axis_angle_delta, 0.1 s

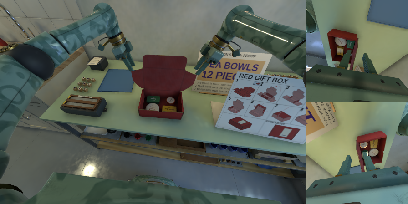R 624 -175 233, 0 31 -95, -100 0 0, 36. L 622 168 232, 0 -31 -95, 100 0 -1, 36. Base. Head 6 52. Camera 151 8 540, 62 6 -78, 10 -100 0

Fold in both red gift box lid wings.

right position: 0.0 1.1 -3.2; rotation: -0.04 0.52 -0.86 1.2; gripper: 2.7
left position: -0.1 -0.9 -3.2; rotation: -0.02 0.41 0.91 1.3; gripper: 2.9
base: 0.0 0.0 0.0
head: -0.1 0.0
